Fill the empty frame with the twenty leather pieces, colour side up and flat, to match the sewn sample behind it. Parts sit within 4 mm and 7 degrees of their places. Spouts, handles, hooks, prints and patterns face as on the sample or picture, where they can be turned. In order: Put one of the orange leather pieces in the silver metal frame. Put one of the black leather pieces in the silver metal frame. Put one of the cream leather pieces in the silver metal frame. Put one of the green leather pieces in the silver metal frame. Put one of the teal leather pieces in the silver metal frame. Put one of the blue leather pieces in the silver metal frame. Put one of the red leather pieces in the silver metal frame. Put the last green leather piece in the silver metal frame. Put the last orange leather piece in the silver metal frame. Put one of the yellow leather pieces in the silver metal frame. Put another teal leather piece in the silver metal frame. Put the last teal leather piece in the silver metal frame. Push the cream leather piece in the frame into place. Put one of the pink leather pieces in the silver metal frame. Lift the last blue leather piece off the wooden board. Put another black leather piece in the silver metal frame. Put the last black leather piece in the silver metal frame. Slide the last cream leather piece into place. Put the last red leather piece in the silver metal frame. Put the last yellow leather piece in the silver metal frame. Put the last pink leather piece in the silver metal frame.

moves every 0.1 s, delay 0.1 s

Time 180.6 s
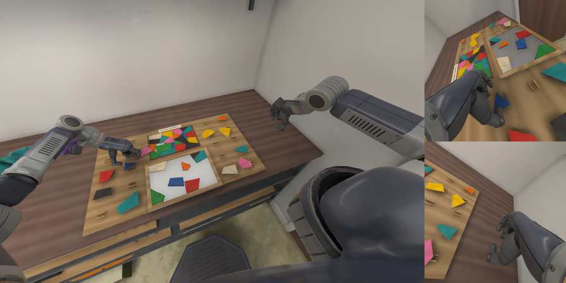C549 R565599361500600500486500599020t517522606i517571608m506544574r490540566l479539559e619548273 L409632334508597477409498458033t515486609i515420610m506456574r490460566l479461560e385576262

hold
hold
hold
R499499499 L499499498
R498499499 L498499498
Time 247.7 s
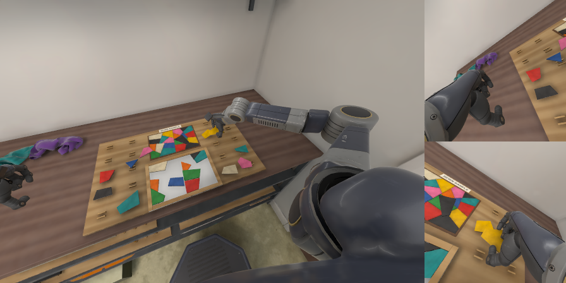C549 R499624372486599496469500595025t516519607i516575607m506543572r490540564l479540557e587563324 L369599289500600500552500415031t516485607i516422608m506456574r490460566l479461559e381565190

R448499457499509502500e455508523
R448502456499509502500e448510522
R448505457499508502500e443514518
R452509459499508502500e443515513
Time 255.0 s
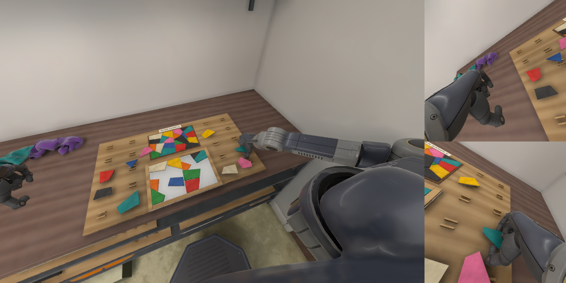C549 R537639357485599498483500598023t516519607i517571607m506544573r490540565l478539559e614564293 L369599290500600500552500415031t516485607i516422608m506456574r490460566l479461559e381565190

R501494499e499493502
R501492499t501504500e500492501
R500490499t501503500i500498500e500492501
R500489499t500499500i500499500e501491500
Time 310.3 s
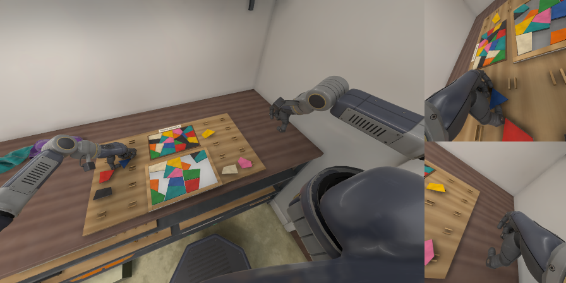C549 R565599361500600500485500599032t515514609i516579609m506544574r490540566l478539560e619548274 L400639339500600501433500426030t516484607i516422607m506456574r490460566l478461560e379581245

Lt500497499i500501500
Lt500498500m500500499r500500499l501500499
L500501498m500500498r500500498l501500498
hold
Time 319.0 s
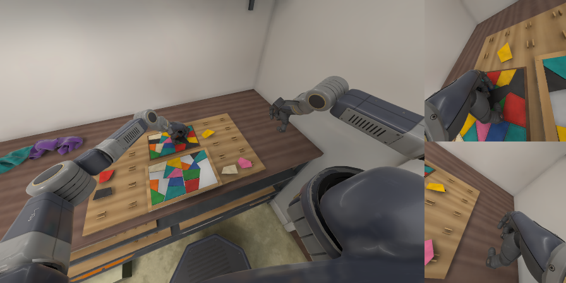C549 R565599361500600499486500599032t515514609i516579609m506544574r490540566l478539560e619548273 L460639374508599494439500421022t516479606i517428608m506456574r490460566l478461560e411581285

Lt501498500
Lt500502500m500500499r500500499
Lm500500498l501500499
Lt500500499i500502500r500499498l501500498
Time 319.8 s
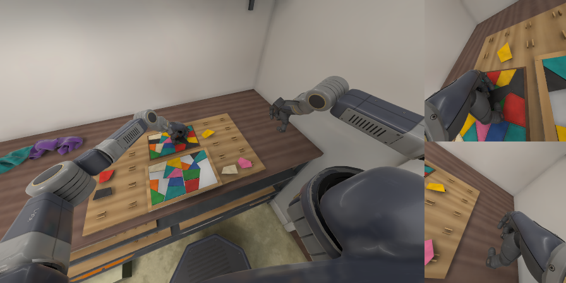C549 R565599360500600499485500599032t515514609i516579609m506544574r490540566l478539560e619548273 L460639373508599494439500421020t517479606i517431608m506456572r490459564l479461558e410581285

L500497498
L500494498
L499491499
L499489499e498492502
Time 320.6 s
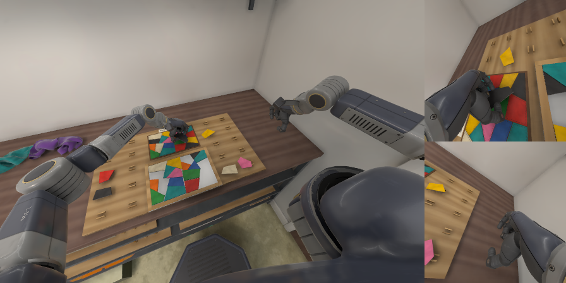C549 R565599360500600499485500599032t515514609i516579609m506544574r490540566l478539560e619547273 L460633373508599494439500421020t517479606i517431608m506456572r490460564l479461558e409577286

hold
L499498499
hold
hold
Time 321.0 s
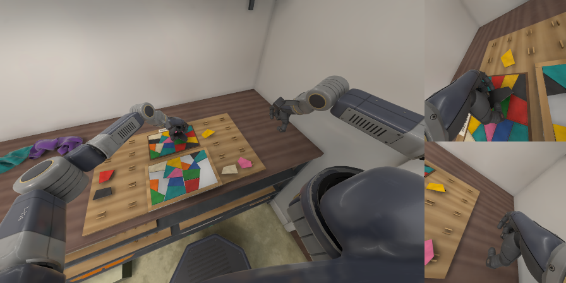C549 R565599360500600499486500599032t515514609i516579609m506544574r490540566l478539560e619547273 L460631373508599494439500421020t517479606i517431608m506456572r490460564l479461558e408576286

L503491493500497500500
L507484485501493499500
L514483472501488499500
L522486459500485499500e476483486
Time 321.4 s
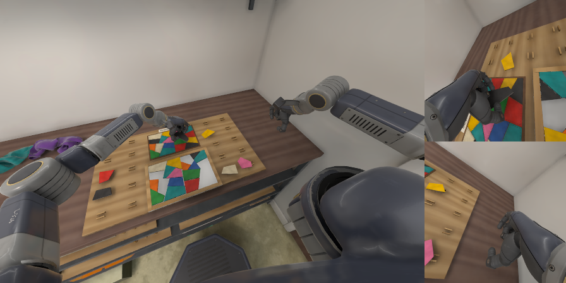C549 R565599360500600499485501599032t515514609i516579609m506544574r490540566l478539560e619547273 L463626367509599495447501415020t517479606i517431608m506456572r490460564l479461558e402574282

L528491450500483498500
L530496446499481497500
L532500444499480497500
L532503444499480497500e503507501
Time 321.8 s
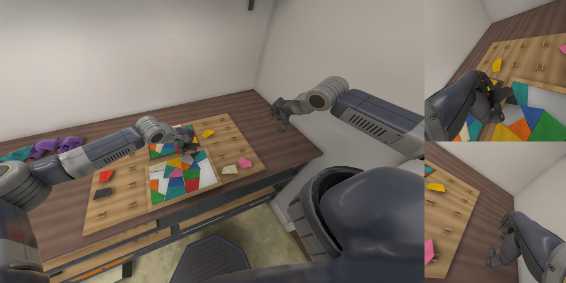C549 R565599361500600499485500599032t515514609i516579609m506544574r490540566l478539560e619548274 L476625345513599498472502404020t517479606i517431608m506456572r490460564l479461558e396570278

L531506445499481497500e511515506
L530508447499481497500e518521510
L527510453499482497500e524524512
L522513460498485497500e526522511
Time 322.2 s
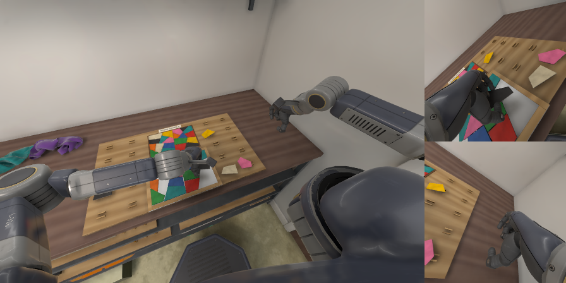C549 R565599361500600499486500599032t515514609i516579609m506544574r490540566l478539560e619548274 L488627325517599502497502400020t517479606i517431608m506456572r490460564l479461558e400575280

L515516472498489498500e520519507
L509515483499492499500e515515504
L504509492500496499500e508507502
Le501502500
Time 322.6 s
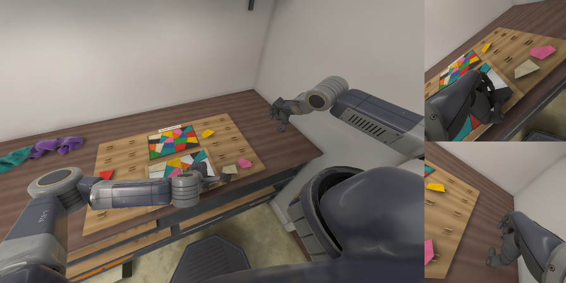C549 R565599361500600499486500599032t515514609i516579609m506544574r490540566l478539560e619547274 L495634315520598503513501401020t517479606i517431608m506456572r490460564l479461558e409584283

hold
hold
L500502499499499500500
L500505499
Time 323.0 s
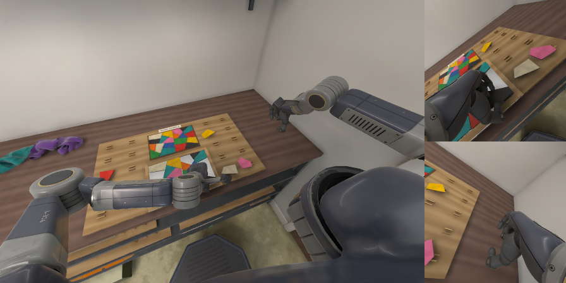C549 R565599361500600499485500599032t515514609i516579609m506544574r490540566l478539560e619547274 L495634315520598503513500401020t517479606i517431608m506456572r490460564l479461558e409585283

L499505499
L499504499
L499503499
hold
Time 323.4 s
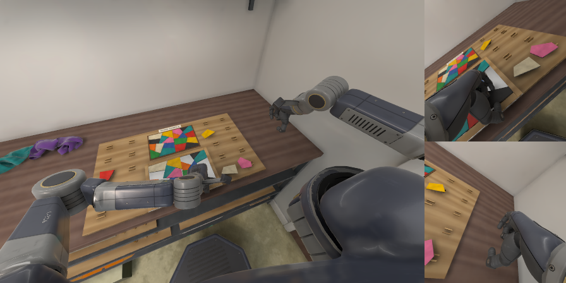C549 R565599361500600499486500599032t515514609i516579609m506544574r490540566l478539560e619548274 L495636315520598502513500401020t517479606i517431608m506456572r490460564l479461558e409586283

hold
Lt500501500i500499500
Lt500503500i500498500
Lt498504500i499496500
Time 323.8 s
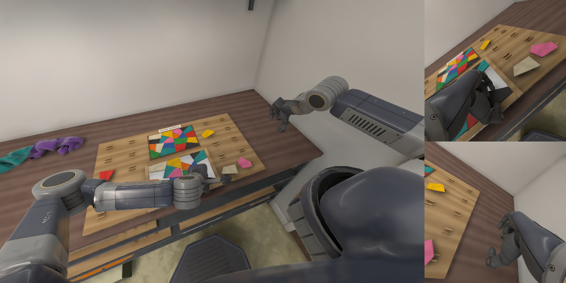C549 R565599361500600499485500599032t515514609i516579609m506544574r490540566l478539560e619548274 L495637315520598502513500401021t517479606i517431608m506456572r490460564l479461558e409586283

Lt499504501i499492500m500500501r500500501l500500501
Lt500502500m500500502r500500502
Li500496499l500500501
L500499499l500500501
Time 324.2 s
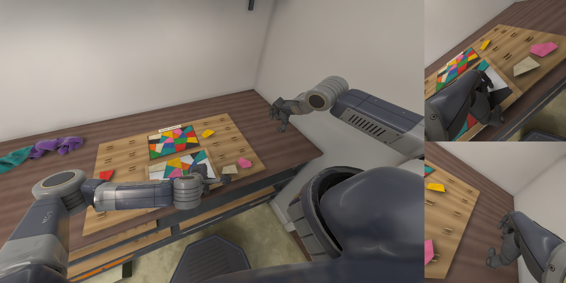C549 R565599361500600499485500599032t515514609i516579609m506544574r490540566l478539560e619548274 L495636315520598502513500401029t516483607i516423608m506456573r490460565l479461559e409586283

L500496499m500500501
L498491499t500499500
L488483498500500501500i500501500m500500499r500500499l500500499
L476478496500500502500i499500500m500500501r500500501l501500500e480484494
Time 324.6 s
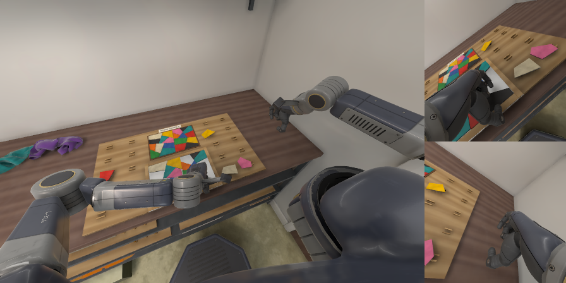C549 R565599361500600499485500599032t515514609i516579609m506544574r490540566l478539560e619548274 L493633315519598502514500401028t516483607i516423607m506456574r490460565l479461559e407584282

L462480494500500502500i500501500m500500501r500500501e468482483
L451485493499499503500m500500501l500500501e459483472
L443489492499499503500e455482460
L439492491499499503500e453482449
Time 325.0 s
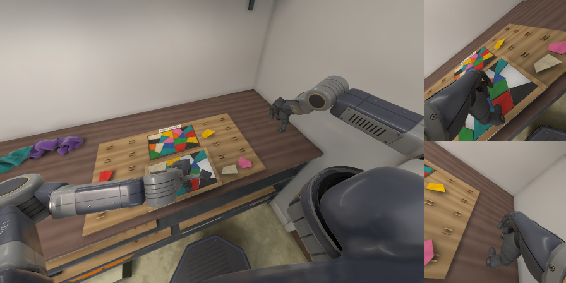C549 R565599361500600499485500599032t515514609i516579609m506544574r490540566l478539560e619547274 L472625312515599502515500401027t516482607i516424607m506457575r490460566l479461560e391576270

L437494491499499503500e457482440
L437497491499499503500e464480435
L437499491500498503500e472479432
L436500491500498503500e481478432
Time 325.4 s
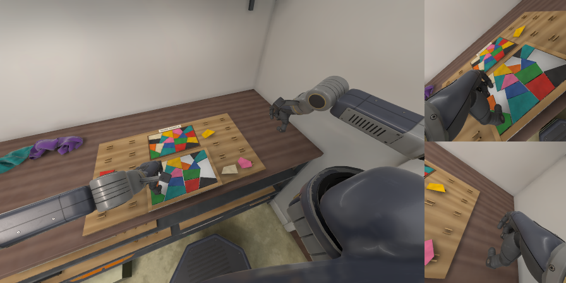C549 R565599361500600499485500599032t515514609i516579609m506544574r490540566l478539560e619548274 L445624309511599501516499401027t516482607i516424607m506457575r490460566l478461560e375568242

L436501491499498504500e488478436
L436503492499498504500e495479442
L437505492500498503500e501480449
L438507492500497503500e504480459
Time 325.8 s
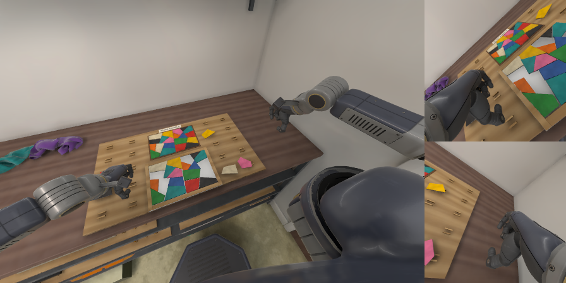C549 R565599361500600500485500599032t515514609i516579609m506544574r490540566l478539560e619548274 L420625305507600500519499402027t516482607i516424607m506457575r490460566l478461560e372561222

L444509492500497503500e505486469
L453510493500498503500
L467512495
L480513497500499501500
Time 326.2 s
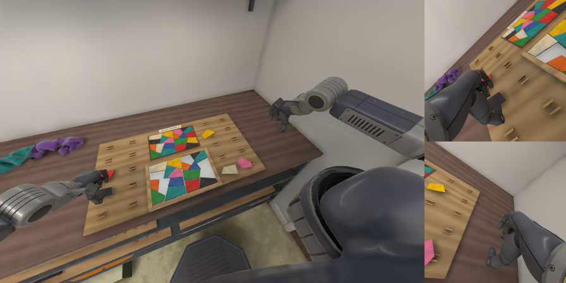C549 R565599361500600500486500599032t515514609i516579609m506544574r490540566l478539560e619548274 L396631302503600500522500402027t516482607i516424607m506457575r490460566l478461560e375555206

L491508498500499501500
L498502499
hold
hold
hold
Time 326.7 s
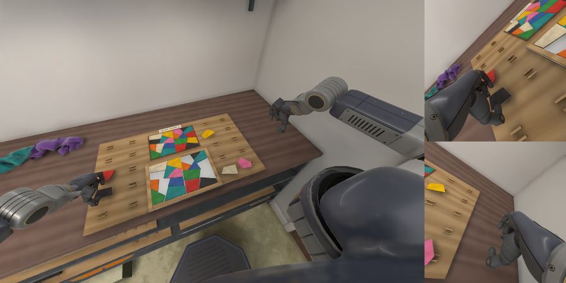C549 R565599361500600500485500599032t515514609i516579609m506544574r490540566l478539560e619548274 L394633302502600500523500403027t516482607i516424607m506457575r490460566l478461560e375556205

hold
hold
L501500500
hold
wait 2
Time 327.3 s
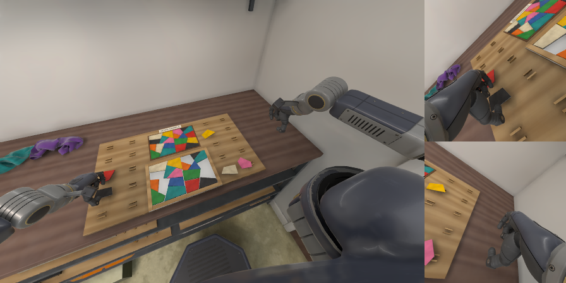C549 R565599361500600500485500599032t515514609i516579609m506544574r490540566l478539560e619548274 L394633302502600500523500403027t516482607i516424607m506457575r490460566l478461560e375556206

L500504499
L499510499
L499512500
L500511500
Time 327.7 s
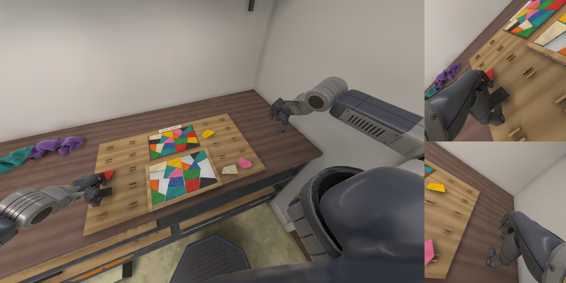C549 R565599361500600500485500599032t515514609i516579609m506544574r490540566l478539560e619548274 L394637302502600500523500403027t516482607i516424607m506457575r490460566l478461560e375559206

L500508499
L500504499
L500501499
hold
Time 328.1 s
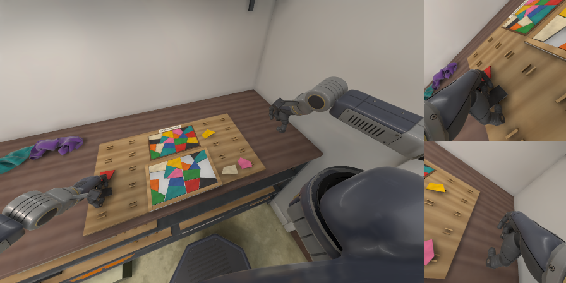C549 R565599361500600500486500599032t515514609i516579609m506544574r490540566l478539560e619548274 L394639302502600500523500403027t516482607i516424607m506457575r490460566l478461560e375562206

hold
Lt501495500i501508501
Li501510501
Li500505500
Lt500501500
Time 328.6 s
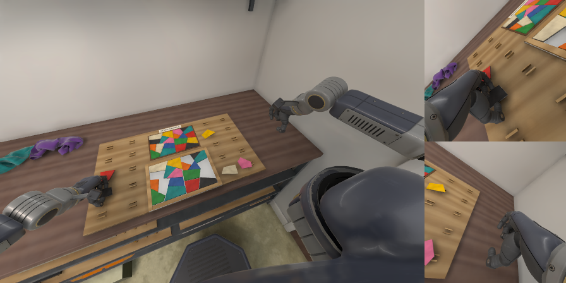C549 R565599361500600500485500599032t515514609i516579609m506544574r490540566l478539560e619548274 L394639302502600500523500403020t517479607i517431608m506457575r490460566l478461560e375562206

Lt499502499i500500499m500500499r500500499l500500499
Lm500500498
Li500501500r500500498
Ll501500499
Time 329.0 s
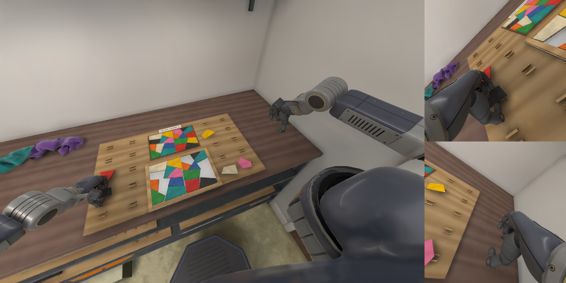C549 R565599361500600500486500599032t515514609i516579609m506544574r490540566l478539560e619548274 L394639302502600500523500403022t516481606i517431608m506456573r490460565l478461559e375562206

L500498499
L500496499t501496500i501503500m500500501r500500502l500500501
L500494499
L500492499t500501501i500501500r500500501l500500501
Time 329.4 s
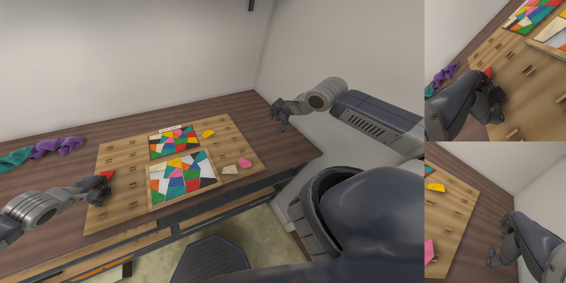C549 R565599361500600500486500599032t515514609i516579609m506544574r490540566l478539560e619548274 L394638302502600500523500403020t517479606i518432608m506457574r490460566l478461559e375561206

L500490499r500500499
L501489499t500501500i500502499m500500499l501500499e499488502
L501489499t500498499
L500490499r500500499
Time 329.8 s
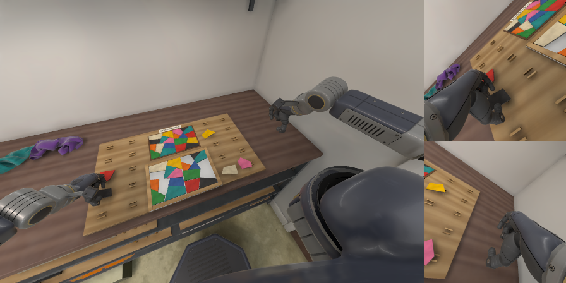C549 R565599361500600500486500599032t515514609i516579609m506544574r490540566l478539560e619548274 L394634302502600500523500403020t516480607i517433607m506457573r490460565l479461559e375558206

L500493499t501495500m500500501r500500501l500500501
Lt501495500
hold
Lt500501500
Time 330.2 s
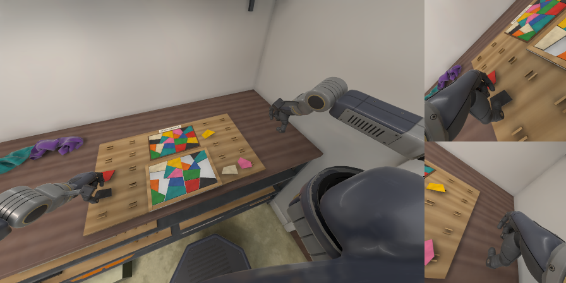C549 R565599361500600500485500599032t515514609i516579609m506544574r490540566l478539560e619548274 L394632302502600500523500403015t517476606i518434607m506457574r490460566l479461560e375555206

Lt500501500r500500499l500500499
Lt499500500r499500500
Lt500499500r500500499
Lm500500499
L500499498500498500500t500501500i500499500
L499498498500494500500t499504500i499495500m500499500
L498500497500492500500t499507500i499491500m500500501r500500501l500500501
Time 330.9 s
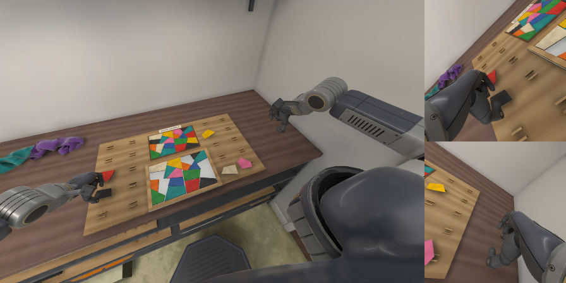C549 R565599361500600500485500599032t515514609i516579609m506544574r490540566l478539560e619548274 L394632302502600500525500403015t517475606i518433607m506457573r490460565l479461559e375555205

L498505497500492500500t499507500i499491500
L499505498501494500500
L499502499501497500500
L500500499500499500500
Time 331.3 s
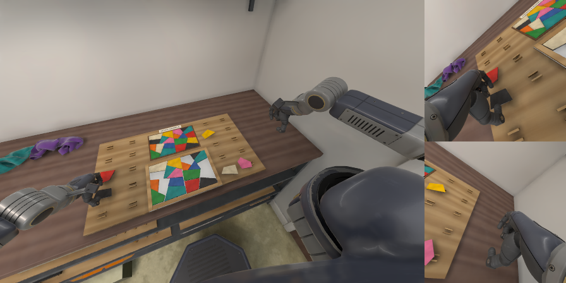C549 R565599361500600500485500599032t515514609i516579609m506544574r490540566l478539560e619548274 L393633301502600501535500406027t516482606i516424607m506457574r490460566l478461560e375560204

L500500499
hold
L500503499
L500508499
L500511499
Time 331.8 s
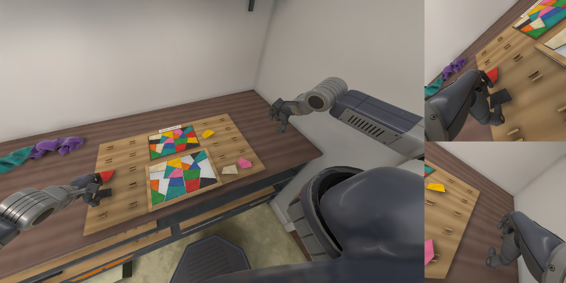C549 R565599361500600500485500599032t515514609i516579609m506544574r490540566l478539560e619548274 L393634301502600501535500406028t516483606i516423607m506457574r490460566l478461560e375562204

L500512499
L500509499
L500505499
L500502499
